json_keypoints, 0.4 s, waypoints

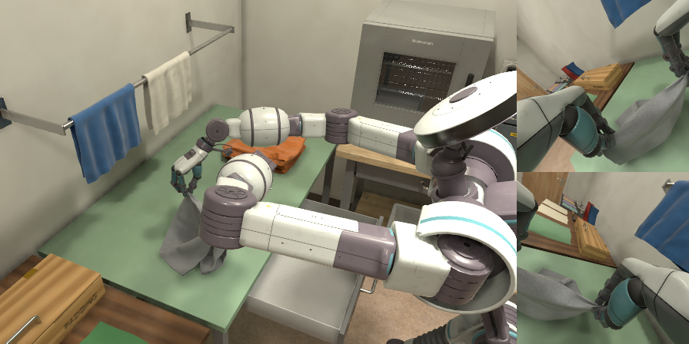R 934 -90 968, 9 12 -99, 54 83 15, 1, tips 22 39 154, 30 61 154, 8 60 154. L 739 25 963, 8 12 -99, -57 -81 -14, 1, tips 22 -39 154, 30 -61 154, 6 -61 154. Base. Camera 171 953 1938, 34 -75 -57, -91 -42 1
{"right": {"points": [923.5, -104.3, 1086.8, 928.8, -98.7, 966.6, 940.2, -81.0, 969.8], "thumb": [21.7, 38.7, 153.6], "index": [30.4, 60.9, 154.4], "middle": [7.7, 59.7, 153.9]}, "left": {"points": [729.4, 10.1, 1081.6, 732.7, 16.0, 961.4, 744.9, 33.3, 964.4], "thumb": [22.4, -38.9, 153.6], "index": [30.4, -60.7, 154.3], "middle": [6.2, -60.7, 154.2]}, "base": [0.0, 0.0, 0.000]}

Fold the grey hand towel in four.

{"right": {"points": [894.0, -154.8, 1042.5, 900.3, -145.8, 922.6, 911.0, -129.3, 926.0], "thumb": [24.8, 72.1, 141.4], "index": [28.3, 41.3, 145.1], "middle": [6.6, 51.0, 148.9]}, "left": {"points": [698.9, -39.5, 1038.5, 704.3, -30.7, 918.6, 715.6, -14.5, 921.9], "thumb": [24.4, -71.5, 141.4], "index": [28.4, -40.8, 144.9], "middle": [6.9, -51.0, 148.7]}, "base": [-0.2, -0.1, 0.000]}
